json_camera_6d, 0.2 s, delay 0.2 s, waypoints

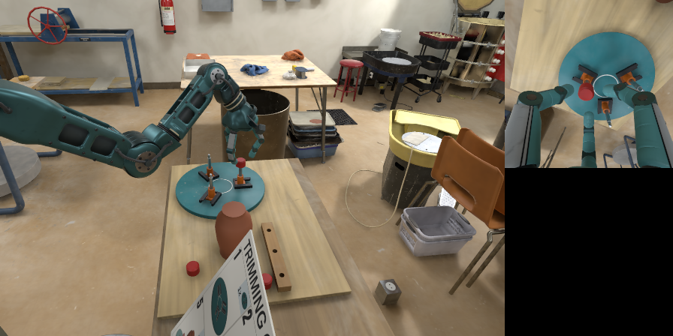R -38 -42 899, -3 82 57, -99 5 -13, 52, tips 0 -35 152, 29 17 152, -30 17 152. Base. Camera 608, 3 -83 -56
{"arm": {"position": [-0.038, -0.042, 0.899], "rotation": [0.136, 0.565, -0.814, -0.990, 0.050, -0.130], "gripper": 0.052, "thumb": [0.000, -0.035, 0.152], "index": [0.029, 0.017, 0.152], "middle": [-0.030, 0.017, 0.152]}, "base": [0.000, 0.000, 0.000]}

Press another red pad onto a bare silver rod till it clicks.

{"arm": {"position": [-0.077, -0.024, 0.836], "rotation": [-0.028, 0.586, -0.810, -0.999, 0.002, 0.036], "gripper": 0.054, "thumb": [0.000, -0.035, 0.153], "index": [0.030, 0.018, 0.152], "middle": [-0.030, 0.018, 0.152]}, "base": [0.000, 0.000, 0.000]}
